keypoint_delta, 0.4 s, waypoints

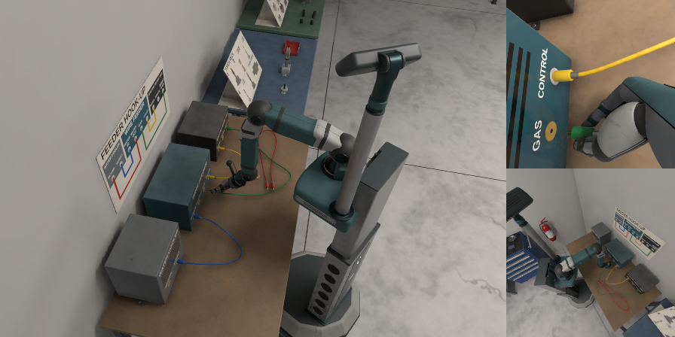R -127 1532 1205, -85 46 -25, 22 75 63, 4, tips 15 33 125, 16 58 126, 6 45 62. Base. Camera 2438, 3 75 66, 100 -4 0

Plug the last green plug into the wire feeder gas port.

R484502504498500503496493497t503516495i503483494m500500500 B500500500
